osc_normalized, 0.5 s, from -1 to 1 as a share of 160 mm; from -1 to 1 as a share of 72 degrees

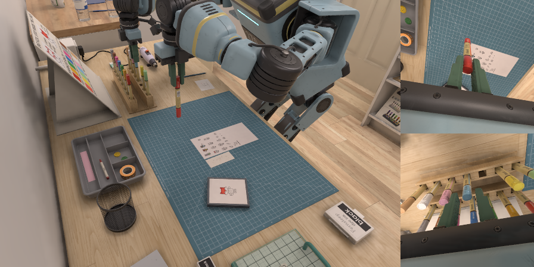R 576 -148 159, 0 0 -100, -15 99 0, 29. L 489 199 227, 0 0 -100, -97 -23 0, 15. Base. Camera 661 920 652, -25 -72 -65, -95 32 1

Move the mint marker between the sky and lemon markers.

[-0.067, 0.429, 0.121, 0.000, 0.000, 0.000, 0.48, 0.000, 0.000, 0.000, 0.000, 0.000, 0.000, 0.99, 0.000, 0.000, 0.000]
